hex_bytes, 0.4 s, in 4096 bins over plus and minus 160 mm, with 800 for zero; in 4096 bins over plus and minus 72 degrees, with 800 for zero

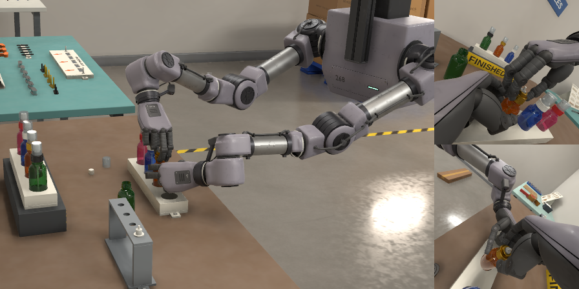R -115 666 1703, 0 100 0, 44 0 -90, 31, tips 15 23 124, 22 69 125, 5 68 125, -11 40 66, -27 37 59. L -110 707 1699, -41 34 85, 90 0 43, 32, tips 17 -24 124, 23 -71 125, 5 -70 125, -12 -43 56, -28 -40 51. Base. Camera 787, 2 35 94, 100 -5 0

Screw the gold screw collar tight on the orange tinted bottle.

800800800800800815C8B80182D8017FA7B78018007AF801800800800800800800800800800800800800D1E800800800800800800800800800800800800800800800800800800
